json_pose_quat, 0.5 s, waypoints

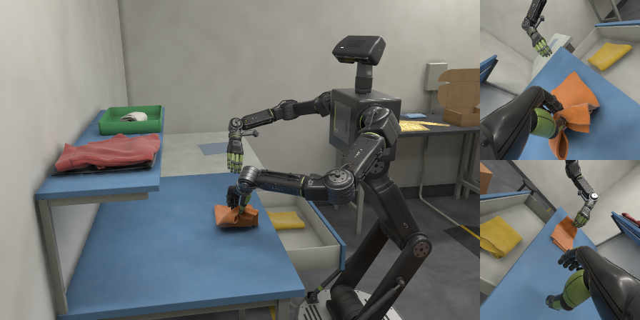R 478 -307 914, 15 16 -98, 2 99 17, 67, tips 15 6 124, 21 88 125, 4 88 125, -13 88 122, -27 89 109. L 524 116 902, 16 -14 -98, 2 99 -14, 3, tips 15 -42 122, 20 -59 125, 4 -60 124, -12 -57 122, -27 -58 109. Base. Camera 725 1529 1574, -13 -94 -31, -99 15 -1
{"right": {"position": [0.478, -0.307, 0.914], "rotation": [0.072, 0.016, 0.994, 0.084], "gripper": 0.067, "thumb": [0.015, 0.006, 0.124], "index": [0.021, 0.088, 0.125], "middle": [0.004, 0.088, 0.125], "ring": [-0.013, 0.088, 0.122], "little": [-0.027, 0.089, 0.109]}, "left": {"position": [0.524, 0.116, 0.902], "rotation": [0.080, 0.005, 0.994, -0.072], "gripper": 0.003, "thumb": [0.015, -0.042, 0.122], "index": [0.020, -0.059, 0.125], "middle": [0.004, -0.060, 0.124], "ring": [-0.012, -0.057, 0.122], "little": [-0.027, -0.058, 0.109]}, "base": [0.000, 0.000, 0.000]}

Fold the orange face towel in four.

{"right": {"position": [0.478, -0.307, 0.913], "index": [0.021, 0.087, 0.125], "ring": [-0.013, 0.089, 0.122], "little": [-0.028, 0.091, 0.109]}, "left": {"position": [0.523, 0.085, 0.926], "rotation": [0.080, -0.005, 0.996, 0.026], "gripper": 0.000, "thumb": [0.016, -0.051, 0.118], "index": [0.020, -0.052, 0.123], "middle": [0.004, -0.059, 0.123]}}
